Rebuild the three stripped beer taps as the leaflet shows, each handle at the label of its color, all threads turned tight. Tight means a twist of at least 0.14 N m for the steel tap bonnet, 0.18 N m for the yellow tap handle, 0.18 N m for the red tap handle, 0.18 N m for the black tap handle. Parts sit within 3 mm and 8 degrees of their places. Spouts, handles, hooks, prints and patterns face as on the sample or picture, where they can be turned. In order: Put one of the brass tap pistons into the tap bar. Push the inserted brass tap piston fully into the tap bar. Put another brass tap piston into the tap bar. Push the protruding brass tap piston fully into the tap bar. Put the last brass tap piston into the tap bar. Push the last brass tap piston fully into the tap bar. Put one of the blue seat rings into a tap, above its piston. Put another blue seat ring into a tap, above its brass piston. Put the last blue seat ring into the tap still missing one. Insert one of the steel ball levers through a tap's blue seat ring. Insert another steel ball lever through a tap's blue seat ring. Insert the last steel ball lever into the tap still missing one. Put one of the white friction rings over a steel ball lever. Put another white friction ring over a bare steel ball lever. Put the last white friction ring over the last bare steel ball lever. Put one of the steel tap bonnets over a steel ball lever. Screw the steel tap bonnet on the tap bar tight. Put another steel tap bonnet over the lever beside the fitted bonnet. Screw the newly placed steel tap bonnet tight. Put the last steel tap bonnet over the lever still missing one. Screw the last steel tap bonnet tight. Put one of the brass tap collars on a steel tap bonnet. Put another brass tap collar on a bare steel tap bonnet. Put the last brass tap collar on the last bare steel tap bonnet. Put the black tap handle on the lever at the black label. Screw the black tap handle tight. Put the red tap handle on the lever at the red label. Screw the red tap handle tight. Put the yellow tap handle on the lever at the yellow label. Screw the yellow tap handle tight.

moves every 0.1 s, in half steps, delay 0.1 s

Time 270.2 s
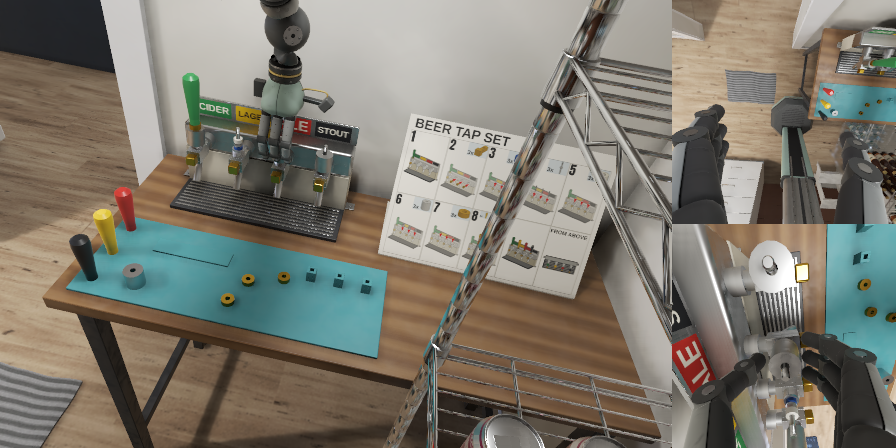C542 R487624446500600501498501400042t500469645i523528647m500529646r477528646e483518377 L357535439499600499599501483126t500576645i523426647m500426647r477426647e301452386

R498498496500396500500e493508507
R497496498500396500500e491506506
R498496496500394500500
R499498494499396502500e488504507
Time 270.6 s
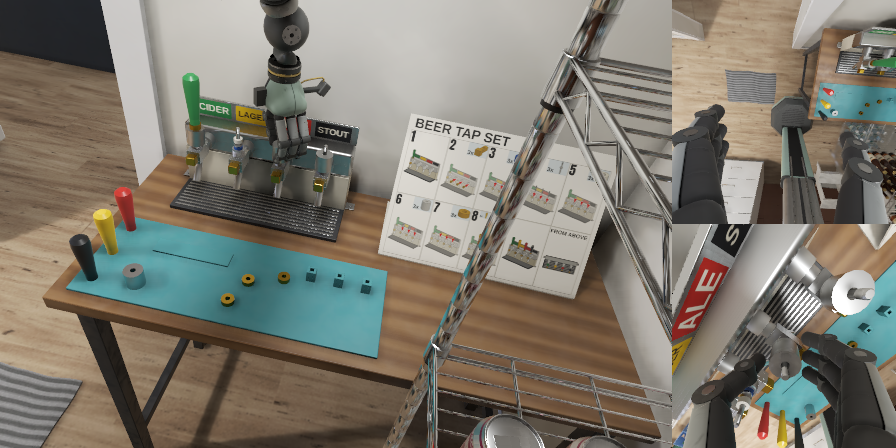C542 R487625445500600500570501428042t500469645i523528647m500529646r477528646e483518377 L357535439499600499599501483126t500576645i523426647m500426647r477426647e301453386

R498496496499396502500
R497500493500404500500
R498496496502440501500
R498498496500478500500
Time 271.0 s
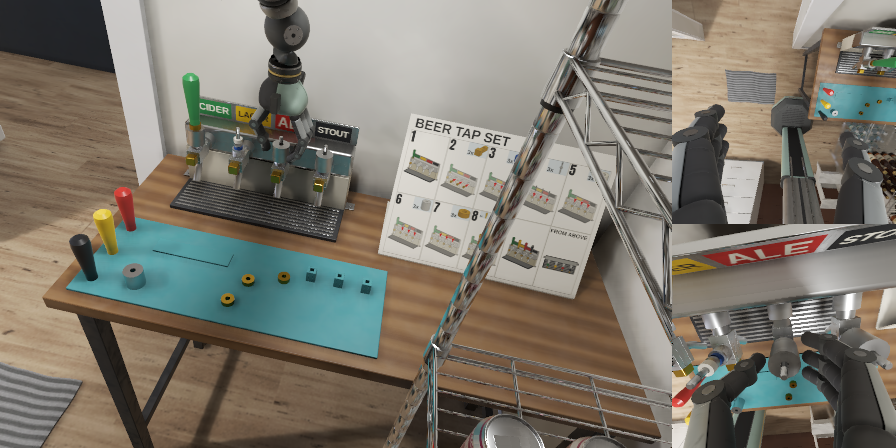C542 R487625445499600500599501483042t500469645i523528647m500529646r477528646e482517378 L357535439499600499599501483126t500576645i523426647m500426647r477426647e301452386

hold
R497498498
Rt500501500i500498500m500499500r500499500
R497496498500502500500t500505500i500495500m500495500r500495500
Rt500508500m500492500
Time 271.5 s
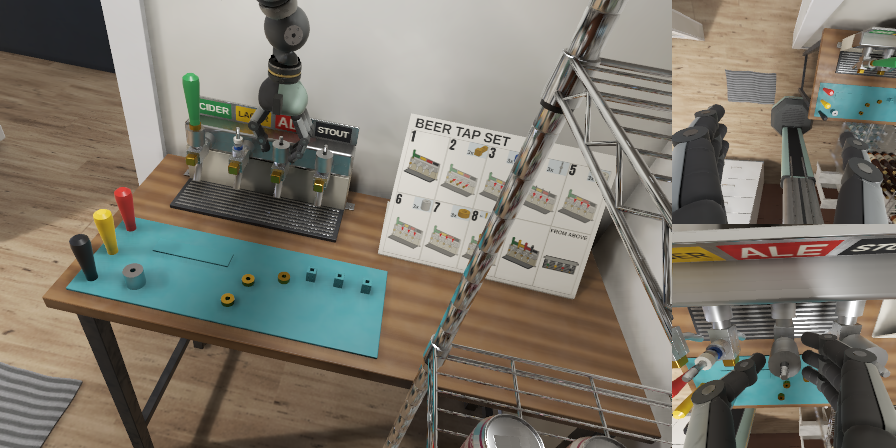C542 R487625445499600500599501487041t500470645i523528647m500529646r477528646e482516378 L357535439499600499599501483126t500576645i523426647m500426647r477426647e301452386

R497498498500502500500t500505500i500495500m500495500r500495500
R497498498500504500500t500505500i500495500m500501500r500495500
R495498497500508500500t500500501i500495500m500501500r500495500
R497498498500514500500t500503499i500499499m500496499r500499499
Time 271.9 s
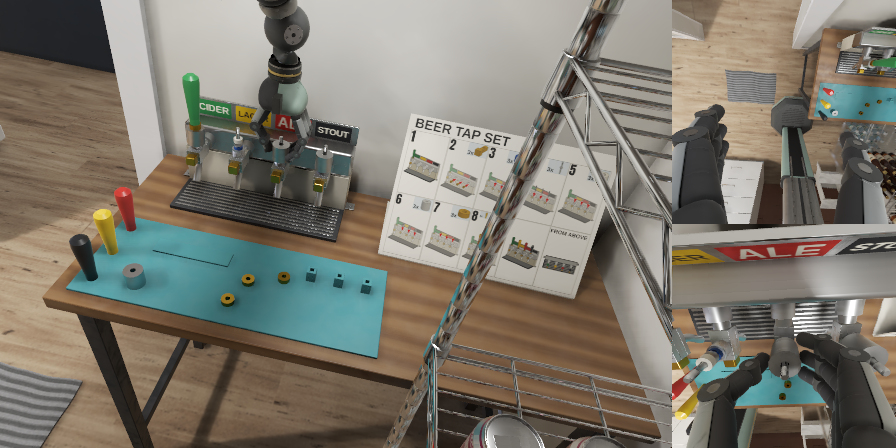C542 R486624445499600499599501485032t500475645i523522647m500525647r477522646e482517378 L357535439499600499599501483126t500576645i523426647m500426647r477426647e301452386

R498498496500532500500t500510497i500497499m500492499r500497499
R497498498501550498500t500517493i500494497m500488497r500494497
R498498499501574498500t500517493i500493498m500487497r500493498
R498498499500594500500t500517493i500493498m500485496r500494498
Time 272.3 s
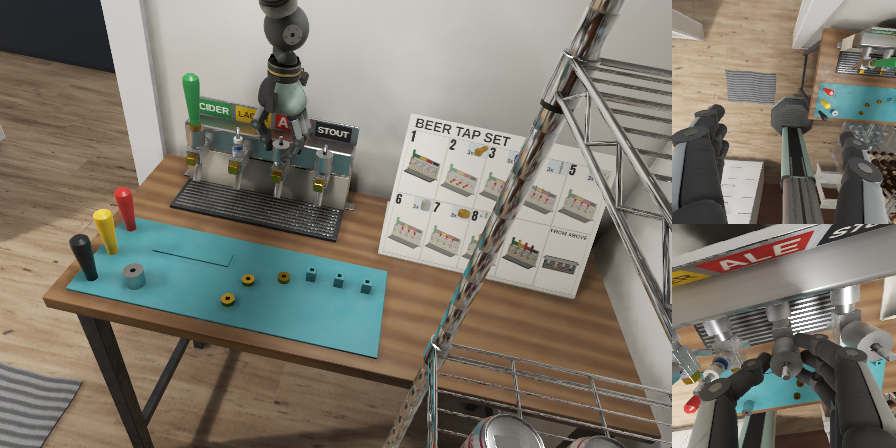C542 R486625446499600500590501457029t500479644i523516645m500526647r477517645e482519378 L357535439499600499599501483126t500576645i523426647m500426647r477426647e301452386

R501496498500602500500t500515495m500484496
R501498498501604498500t500515495m500483496
R502498497501604498500t500516494m500482495r500498500
R502496497501602498500
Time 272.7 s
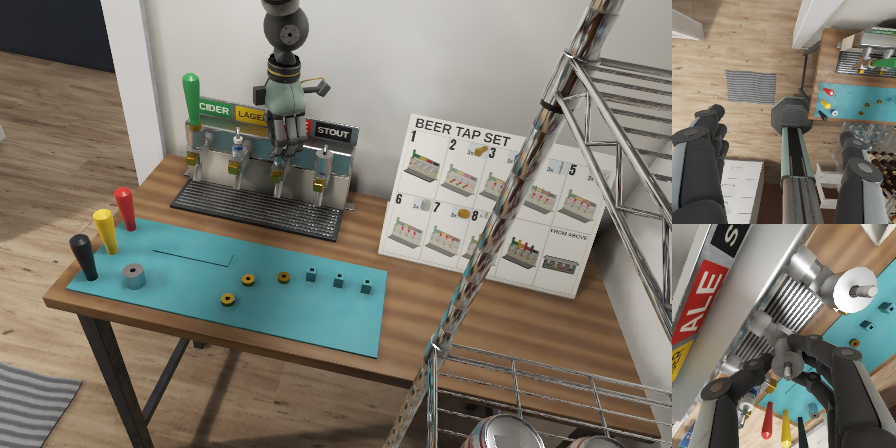C542 R486625446499600500544500410029t500480644i523512644m500527647r477513643e483523377 L357535439499600499599501483126t500576645i523426647m500426647r477426647e301452386

R501498496501604498500
R501498496501604498500t500515494i500499500
R501498496502602501500t500514495r500500501
R499498494503602499500m500483495
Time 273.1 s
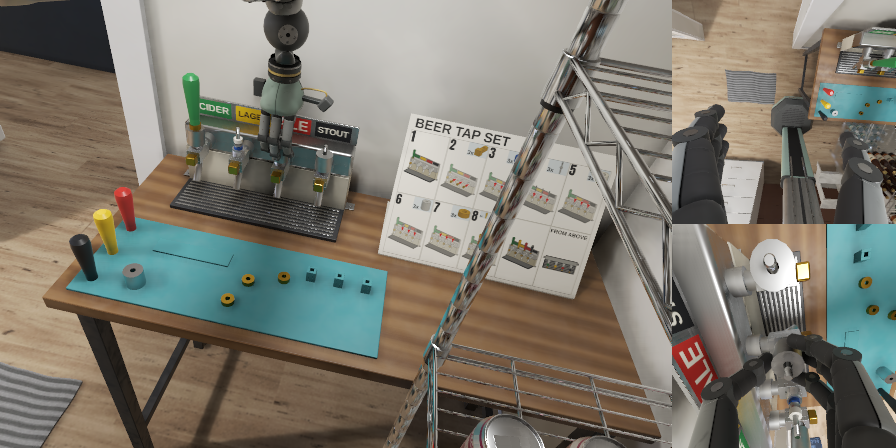C542 R487625446500600501460501409029t500480644i523512644m500527647r477511644e484528376 L357535439499600499599501483126t500576645i523426647m500426647r477426647e301452386

R500498493501604498500t500513496i500500501m500483496e494508505
R499498494500602500500t500512496r500501500
R499498494501602498500i500501500m500484496e492500509
R497498493501602498500t500510496i500501500m500487497r500502500e494496505
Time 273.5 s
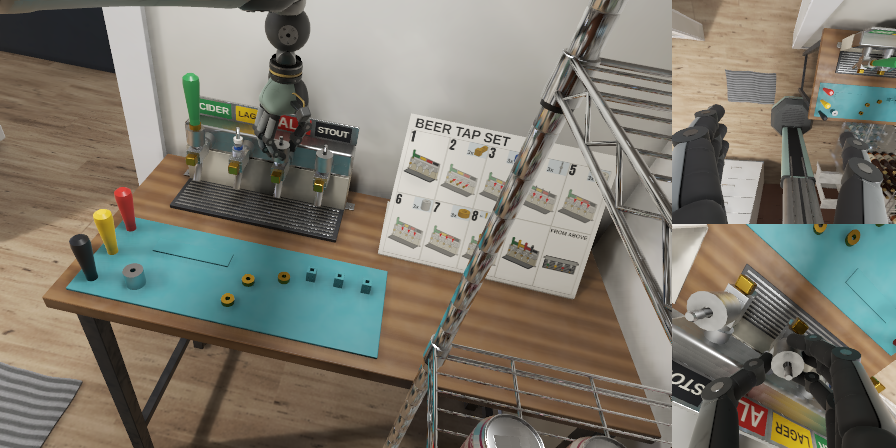C542 R488625446500600501411501455029t500480644i523512645m500527647r477512644e484529376 L357535439499600499599501483126t500576645i523426647m500426647r477426647e301452386

R497498493501604498500t500509497e492498509
R497498493500604500500t500508497i500501500m500486496r500502500
R497498493500604500500t500509497e490502508
R496498495501604498500m500485496e492496509
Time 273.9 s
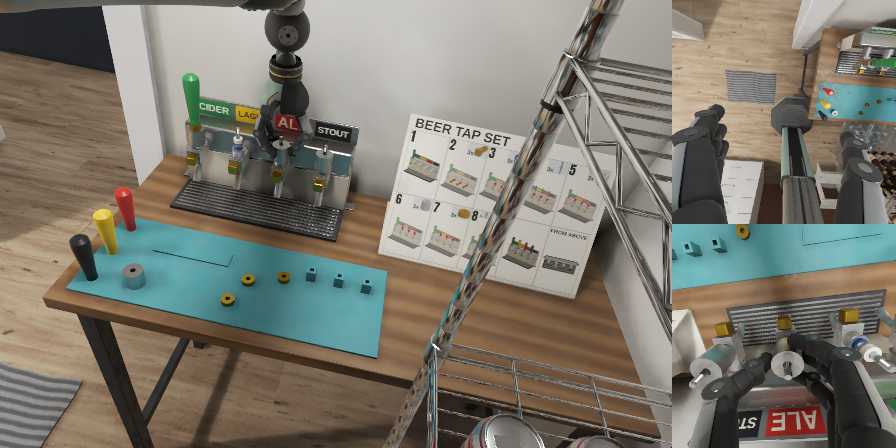C542 R488625445500600500408500539029t500480644i523513644m500526647r477514644e484528376 L357535439499600499599501483126t500576645i523426647m500426647r477426647e301452386

R496498495499604497500t500510496e487498508
R496498495501604498500t500511496i500499500r500499500e490500510
R496498495501604498500t500512496m500484496
R495498497500604500500e487504508
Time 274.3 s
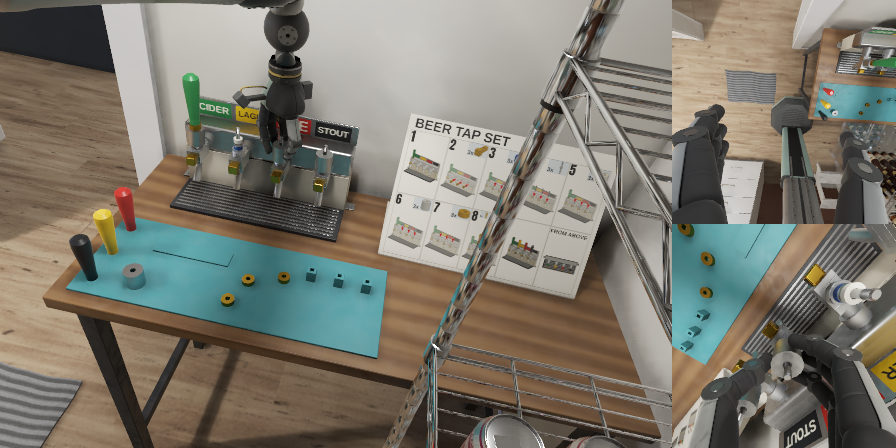C542 R487625445501600499453501588029t500480644i523513644m500526647r477514644e484528376 L357535439499600499599501483126t500576645i523426647m500426647r477426647e301452386

R495498497500602500500i500499500r500499500e488498507
R495498497501602498500
R495498497501604498500e493504507
R497498498500604500500
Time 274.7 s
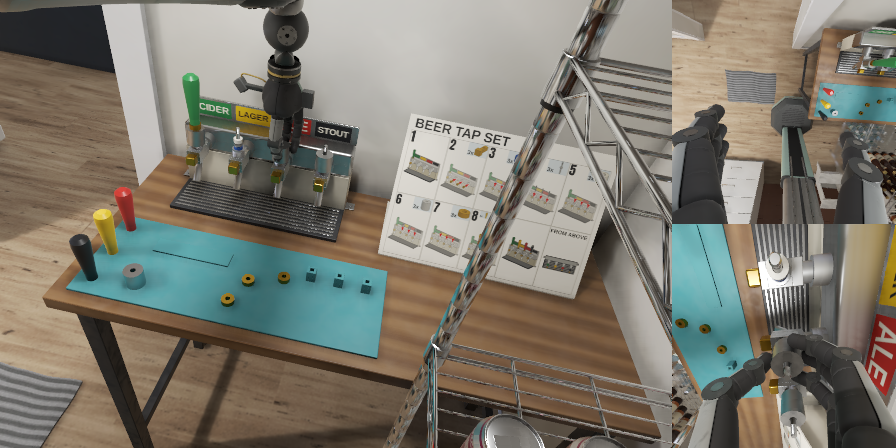C542 R487625444500600499528501596029t500480644i523513645m500526647r477513644e484528375 L357535439499600499599501483126t500576645i523426647m500426647r477426647e301453386

R496498499500602500500t500510497
R496498499500596500500m500485497r500501501
R497498498500562500500t500510497i500501500
Rt500509497m500487497
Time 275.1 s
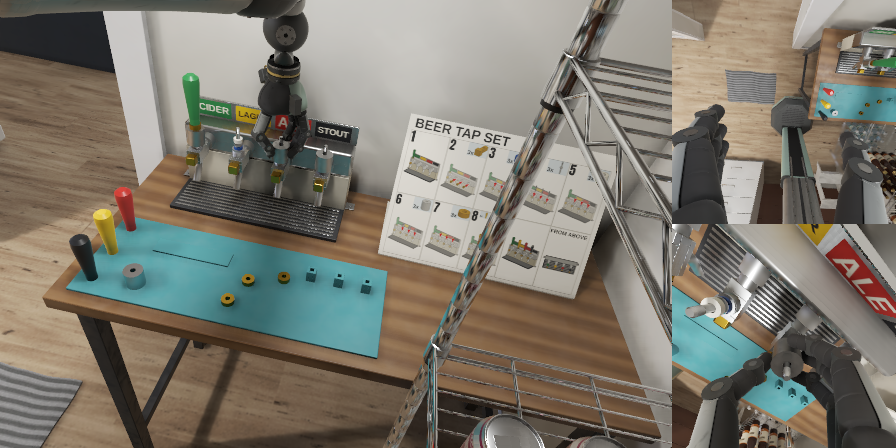C542 R486625445499600499587501550029t500479645i523513645m500526647r477513645e484531376 L356535439499600499599501483126t500576645i523426647m500426647r477426647e301452386

Rm500488497r500501500
R498498496500500500500t500508498i500501501
Rt500505498i500501500m500491498
Rt500502499m500497499
R499500497500498500500t500500499m500501500
R499498497500494500500t500499500
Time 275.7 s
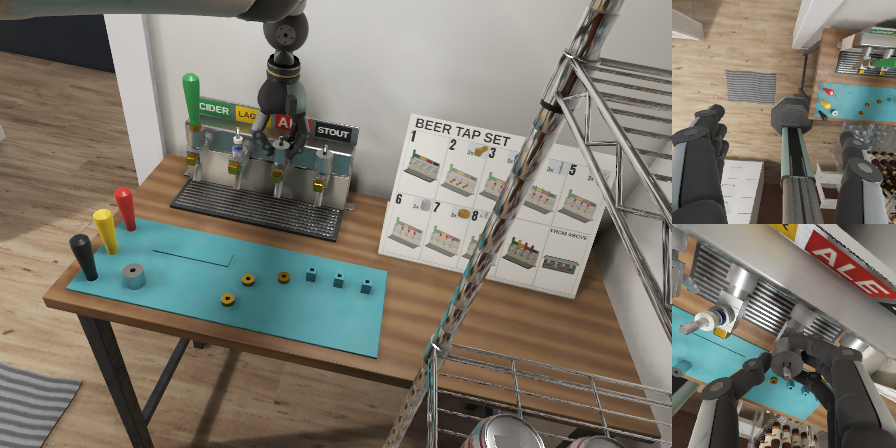C542 R486625445499600499591501541031t500478645i523514645m500527647r477514645e483531375 L357535439499600499599501483126t500576645i523426647m500426647r477426647e301452386

R499498497500490500500i500501500m500501500r500501500
R499498497500476500500t500499500m500501500r500502500
R501498496500456500500t500497500i500503500m500503500r500504500
R501498496500430500500t500493500i500510501m500506500r500510501e492486509
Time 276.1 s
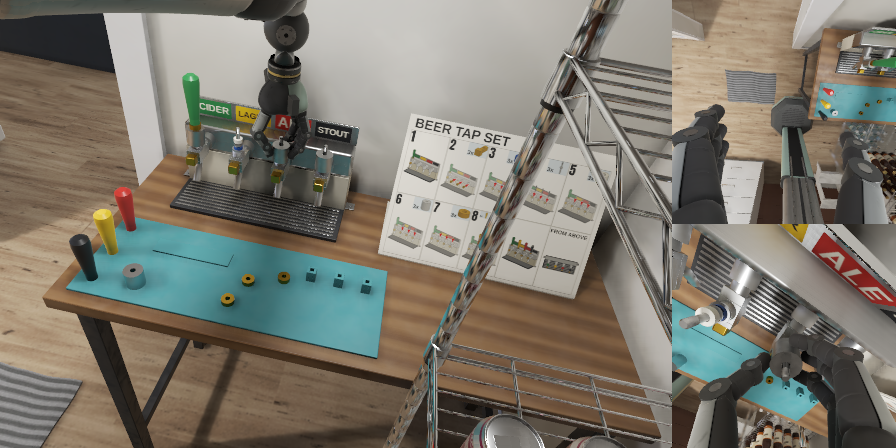C542 R487625445499600499584501554034t500476645i523515645m500528647r477516645e483530376 L356535439499600499599501483126t500576645i523426647m500426647r477426647e301452386

R501498496500408500500t500492499i500511501m500505499r500511501
R498496496500398500500t500495500i500510501m500502499r500509501
R498496496500398500500t500498500i500506501m500498499
R499496497499396502500m500497500
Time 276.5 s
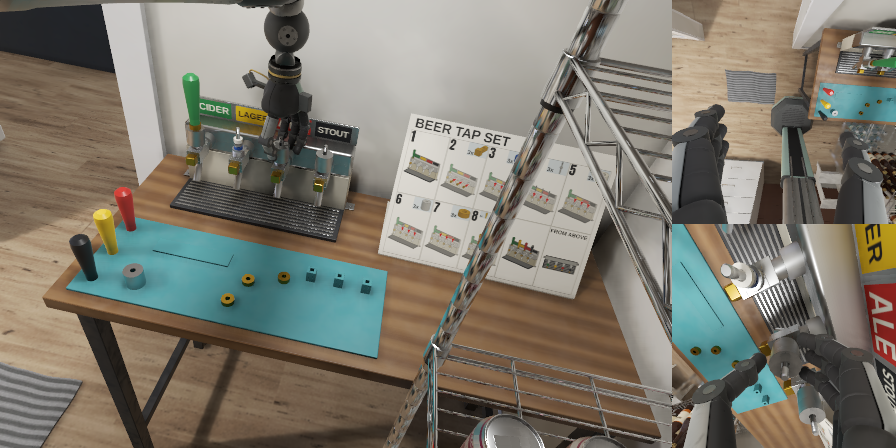C542 R487625445500600499540501592045t500470645i523525646m500532647r477525646e483527376 L357535439499600499599501483126t500576645i523426647m500426647r477426647e301452386

R499498497499396502500m500497500r500502500e486478510
R498498499500398500500
R499496497500396500500i500501500
R499496497499396502500m500499500
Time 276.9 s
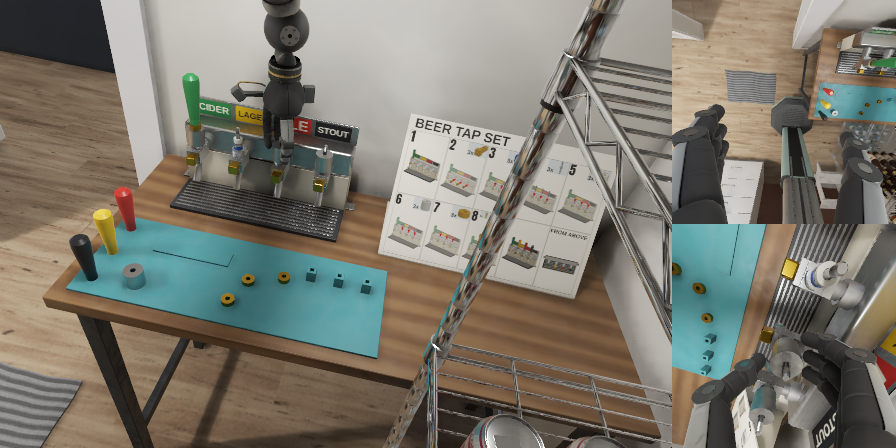C542 R487625445501600499454501589042t500470645i523528646m500529647r477528646e483522377 L357535439499600499599501483126t500576645i523426647m500426647r477426647e301452386

R499498497499396502500
R498498499502396501500
R497498498502396501500e497496505
R497496498500396500500e495508504
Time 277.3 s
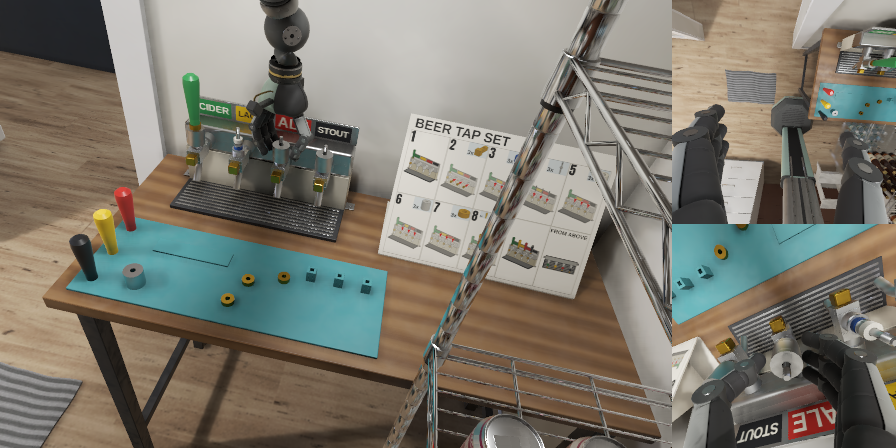C542 R487625445501600500405501531041t500470645i523528646m500529647r477529646e483519378 L357535439499600499599501483126t500576645i523426647m500426647r477426647e301452386

R499498497500396500500
R498498499500396500500e492506504
R496496499500394500500e492506504
R498498496500394500500e495506504
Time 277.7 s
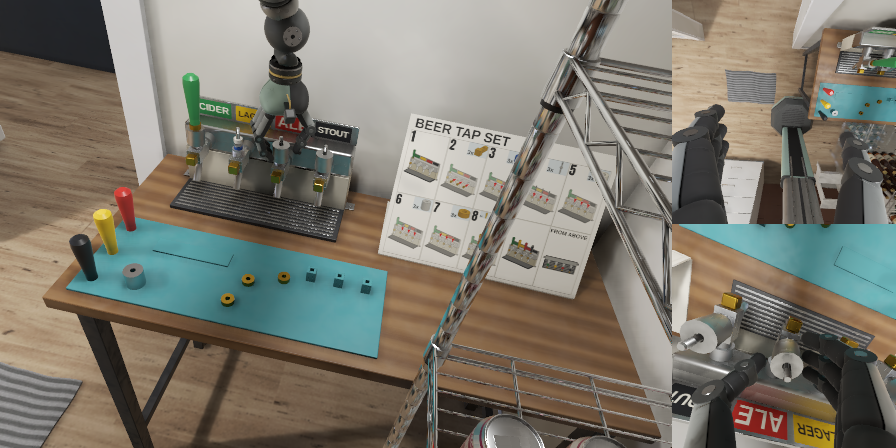C542 R487625446501600501407501464041t500470645i523528646m500529647r477529646e483519377 L357535439499600499599501483126t500576645i523426647m500426647r477426647e301452386

R498498496500396500500e495506504
R497498498500398500500e492506504
R497498498500394500500
R497496498500396500500e492502509
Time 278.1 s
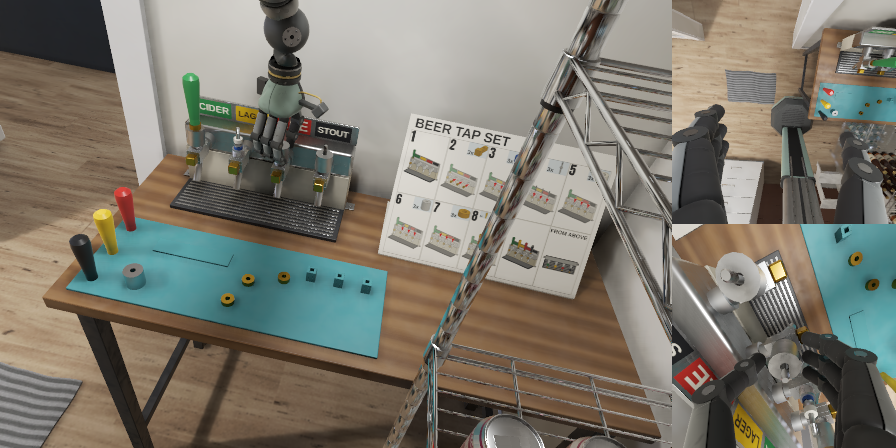C542 R487625446500600501460501408041t500470645i523528646m500529647r477529646e483519377 L357536439499600499599501483126t500576645i523426647m500426647r477426647e301453386

R495496497499396502500e490510508
R496500495499396502500e490508508
R496498495500396500500e492504504
R498496496500396500500
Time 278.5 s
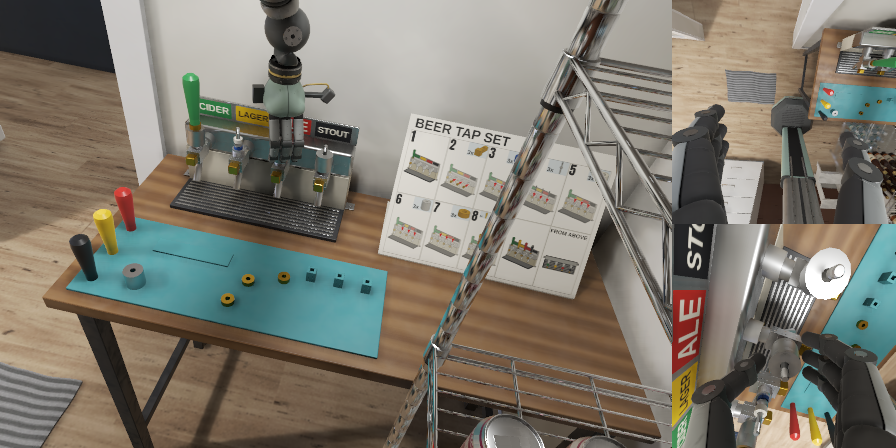C542 R487625446499600500546501411041t500470645i523528646m500529647r477529646e483519377 L357536439499600499599501483126t500576645i523426647m500426647r477426647e301453386

R498496496500398500500e489502505
R496498495500394500500
R497500493499402502500
R498496496499440502500
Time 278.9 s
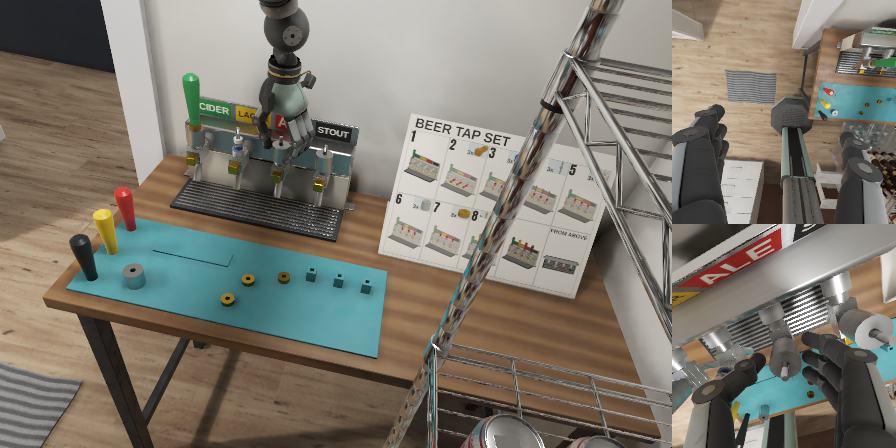C542 R487625445499600500592501461041t500470645i523528646m500529647r477529646e483518378 L357535439499600499599501483126t500576645i523426647m500426647r477426647e301452386

R499496497500478500500
hold
hold
R498498496t500502500i500499500m500498500r500499500
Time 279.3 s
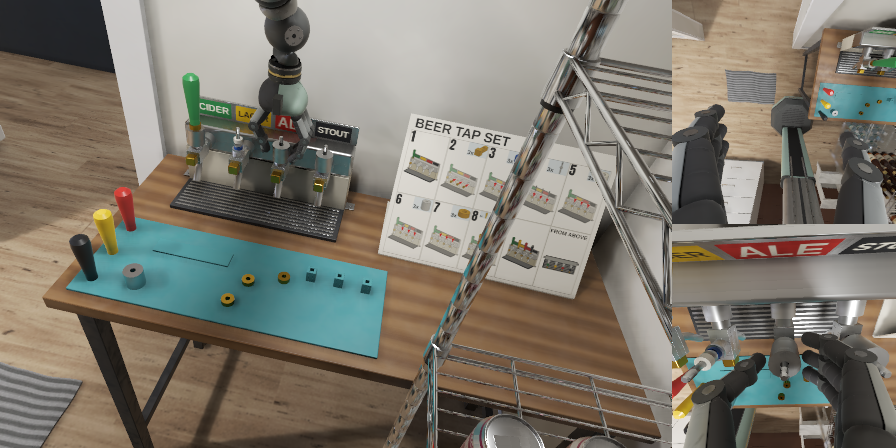C542 R487625445499600499599501487041t500470645i523528646m500529647r477529646e482516378 L357535439499600499599501483126t500576645i523426647m500426647r477426647e301452386

R497498498t500505500i500495500m500495500r500495500
R497498498500502500500t500508500i500492500m500492500r500492500
R497498498500504500500t500510500i500489500m500489500r500490500
R495496497500508500500t500505500i500497500m500499499r500496500
R495498497500516500500t500507497i500499499m500495498r500499499
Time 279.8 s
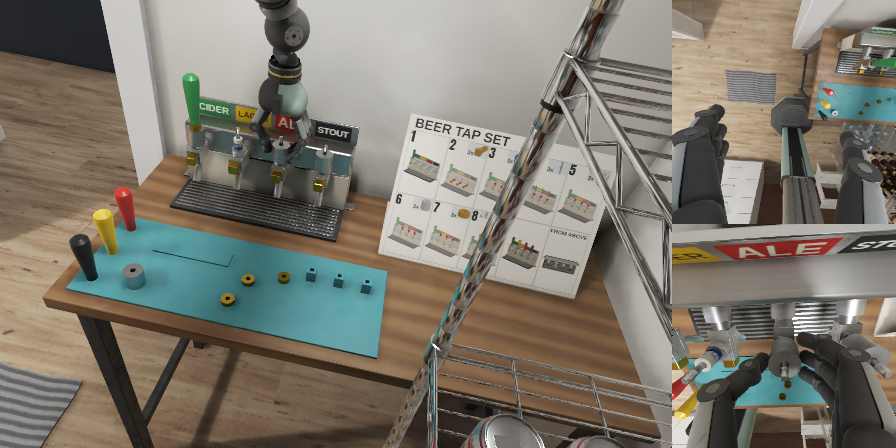C542 R487625445499600499599501485031t500476645i523521646m500525647r477522646e482516378 L357535439499600499599501483126t500576645i523426647m500426647r477426647e301452386

R496498499501532498500t500519491i500494497m500487495r500494497
R497498501501550498500t500525488i500489496m500482494r500490496
R499496502503574499500t500520491i500492497m500484495r500493497
R501496503503594499500t500521490i500494498m500480494r500495498
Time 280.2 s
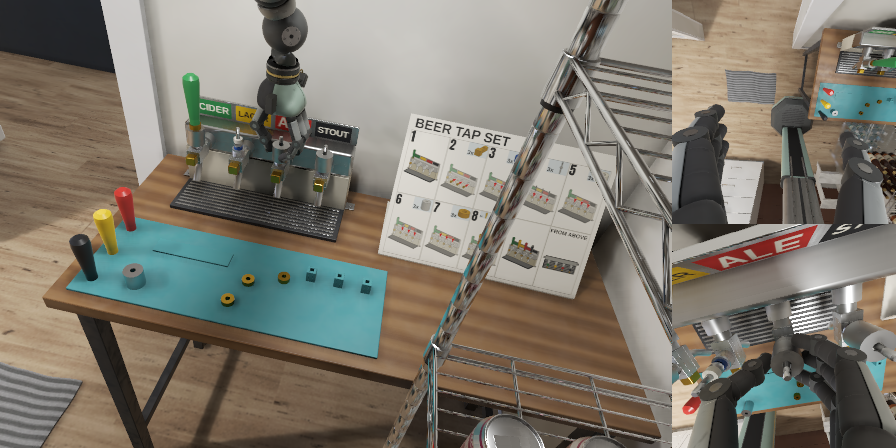C542 R486625445499600500590501457028t500480643i523515644m500526647r477514643e482519378 L356535439499600499599501483126t500576645i523426647m500426647r477426647e301452386

R503496502500604500500t500523488i500493497m500477492r500496499
R504496501500604500500t500525487i500492497m500476492r500496499
R504494501501604498500t500527487i500489497m500472491r500494499
R504494498501606498500
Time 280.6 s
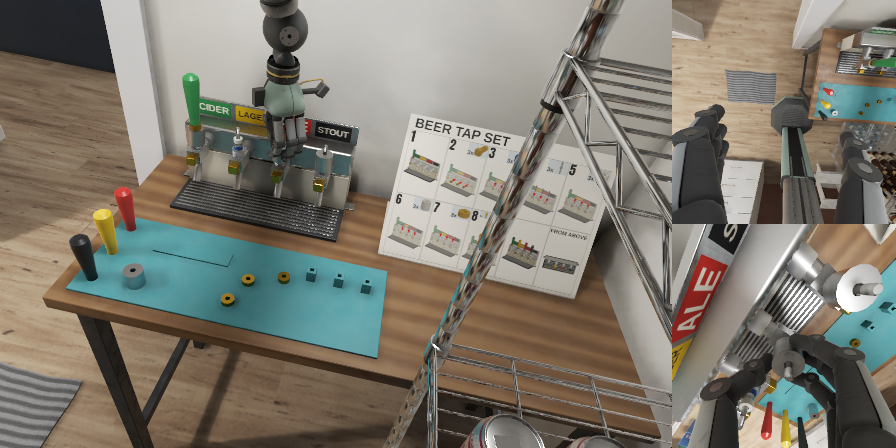C542 R486625446499600500545500411028t500481643i523515644m500527647r477510642e482523378 L356535439499600499599501483126t500576645i523426647m500426647r477426647e301452386

R505496496503604499500t500527487
R505496496503602499500
R505496493501602498500
R503496492501602498500
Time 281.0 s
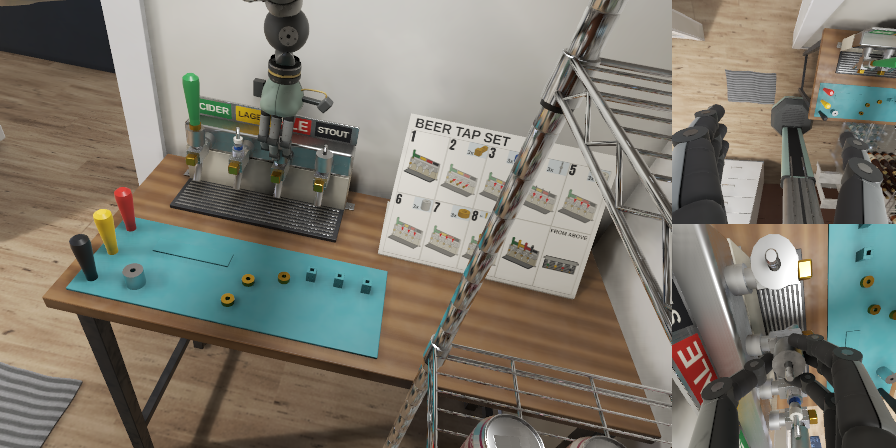C542 R487625447500600501468501405028t500482643i523514644m500527647r477505641e483527377 L356535439499600499599501483126t500576645i523426647m500426647r477426647e301452386

R503496492501602498500
R501496491501604498500i500490496m500470490e494504505
R500496490501604498500e495498504
R500496490501602498500e494498505
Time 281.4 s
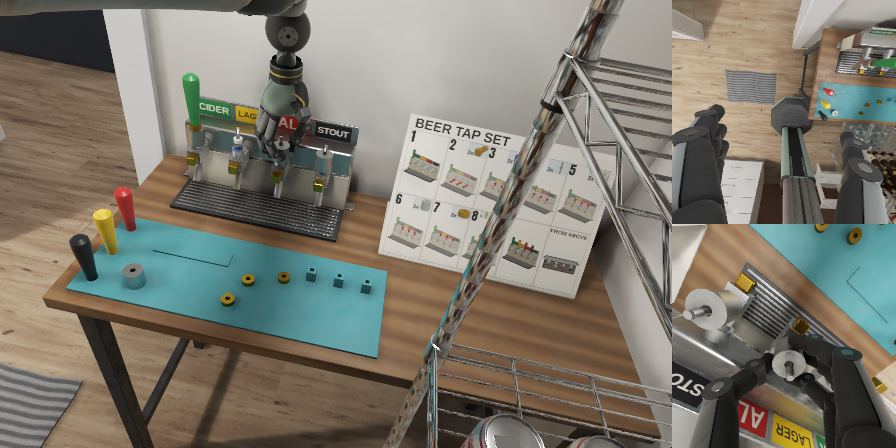C542 R488625446501600501407501464028t500482643i523514645m500527647r477505641e484529376 L357535439499600499599501483126t500576645i523426647m500426647r477426647e301452386

R498496489501602498500e495498507
R497496491501602498500e493500510
R495496489501602498500e493500507
R494496491499602497500e488500507
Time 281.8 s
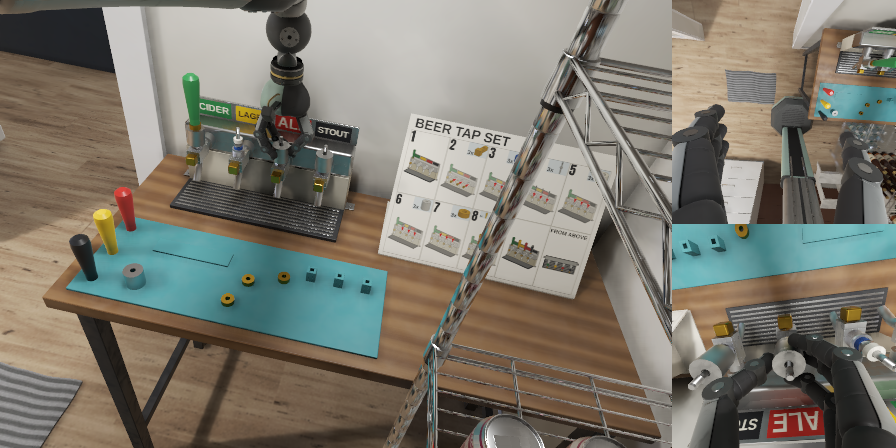C542 R488625445501600500405500531028t500482643i523514644m500527647r477505641e484529375 L357536439499600499599501483126t500576645i523426647m500426647r477426647e301452386

R494496491498602499500e487500508
R493496493500604500500e492498509
R492496494501604498500e492500509
R491496496499604497500e486502510
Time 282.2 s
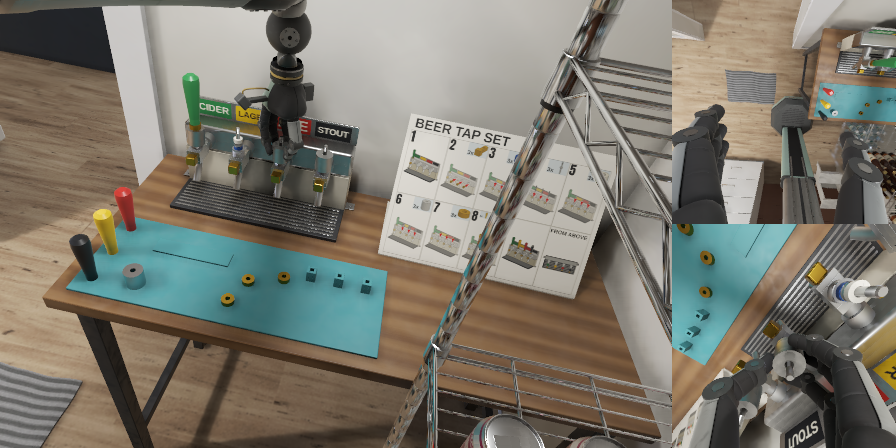C542 R488625444500600500453500588028t500482643i523513644m500528647r477505641e485528375 L357535439499600499599501483126t500576645i523426647m500426647r477426647e301452386

R492496497498604499500e482502512
R496496499498606499500t500527486m500467488r500496498e482504512
R496496502501606498500i500498499m500465487r500494497e489502509
R496496502501604498500i500501501r500492497
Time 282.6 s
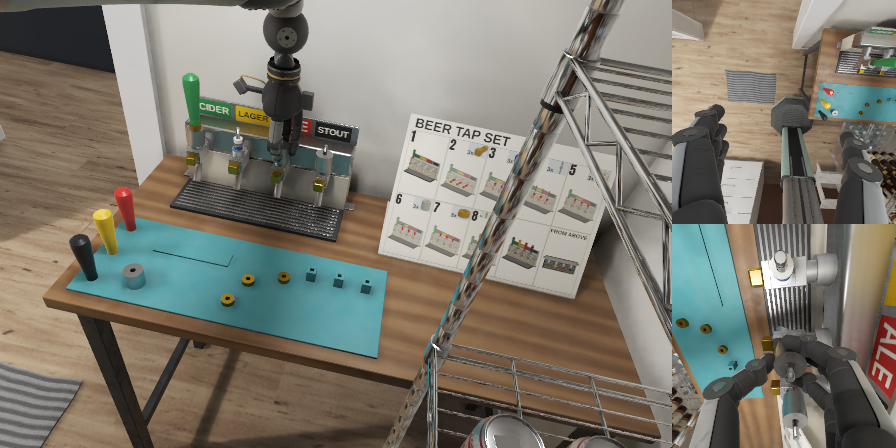C542 R487625444500600499528501596028t500483643i523505642m500529648r477507642e484528376 L356535439499600499599501483126t500576645i523426647m500426647r477426647e301452386

R498496503501606498500t500526487i500505502m500464486r500495498
R499496504500600500500t500525487i500508504
R502496501500566500500
Rt500523489m500465487r500499500
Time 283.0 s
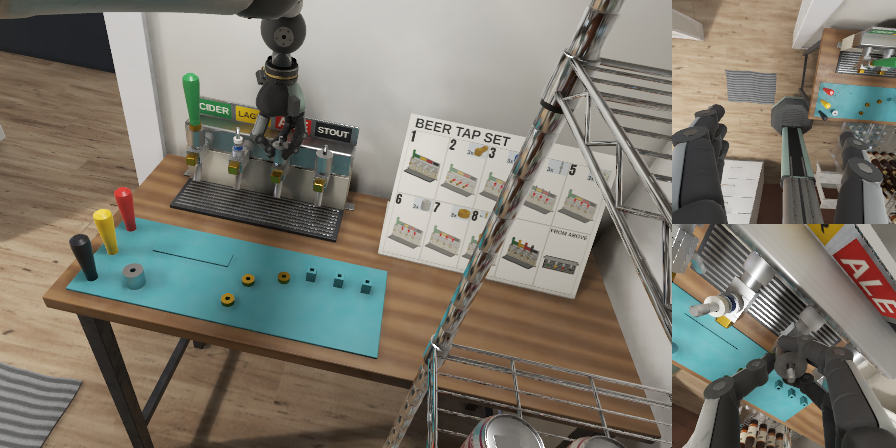C542 R485625444499600499589501546028t500484643i523504642m500529648r477504641e484531375 L356535439499600499599501483126t500576645i523426647m500426647r477426647e301453386

Rm500466488
Rt500522490i500507503m500467488r500498499
Rt500517493i500505502m500475493r500498499
Rt500506498i500502501m500491498r500499500
Rt500500499i500501500m500501500r500501500
Rt500500499
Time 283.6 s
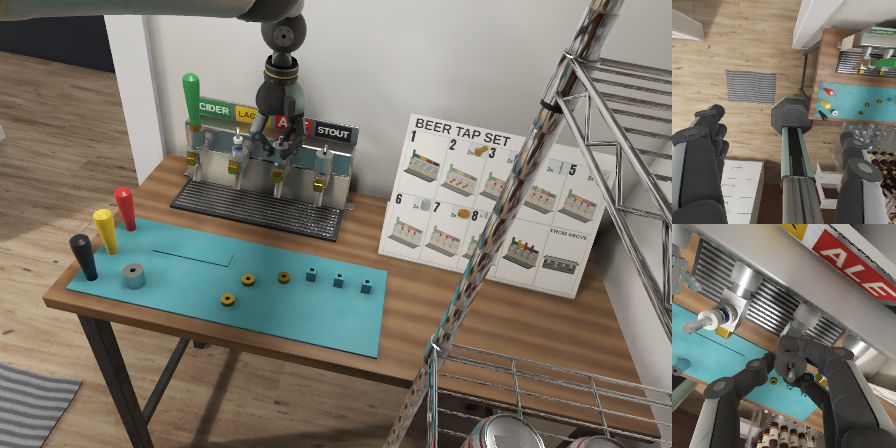C542 R485625445499600499590501543029t500483644i523504642m500529648r477505641e484531375 L356535439499600499599501483126t500576645i523426647m500426647r477426647e301453386

Rt500500499i500502500m500501500r500502500
Rt500500499i500504501
Rt500498500i500506501m500503500r500505501
Rt500493500i500517503m500505499r500515503
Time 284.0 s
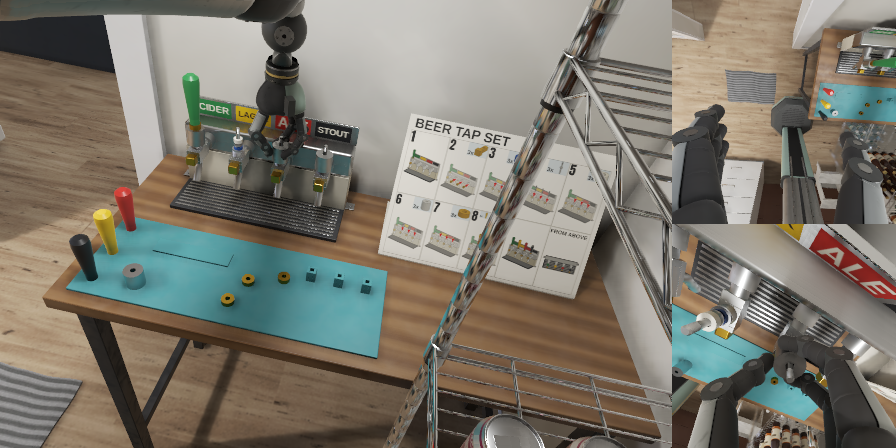C542 R486625445499600499591501542034t500480643i523503641m500532648r477505641e483531375 L356535439499600499599501483126t500576645i523426647m500426647r477426647e301453386

Rt500487501i500528505m500507499r500524505
Ri500533505m500505499r500529505
Ri500526503m500501499r500524503
Ri500507501m500498499r500508501
